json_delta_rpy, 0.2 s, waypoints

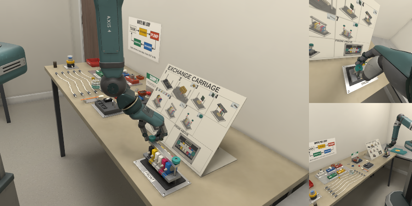R 196 -469 99, 22 -2 -97, -6 -100 0, 14, tips 6 32 122, 25 59 125, 12 65 125. Base. Camera -479 -528 541, 90 8 -42, 12 -99 7

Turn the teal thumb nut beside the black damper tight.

{"arm": {"position": {"x": -2.3, "y": -0.6, "z": 0.0}, "rotation": {"roll": -0.6, "pitch": -6.8, "yaw": -8.5}, "grip": 0.00, "thumb": {"thumb_x": 20.2, "thumb_y": 38.9, "thumb_z": -20.4}, "index": {"index_x": -4.9, "index_y": -19.5, "index_z": -8.7}, "middle": {"middle_x": -6.8, "middle_y": -24.2, "middle_z": -12.6}}, "base": {"forward": 0.1, "left": 0.0, "turn_left": 0.0}}
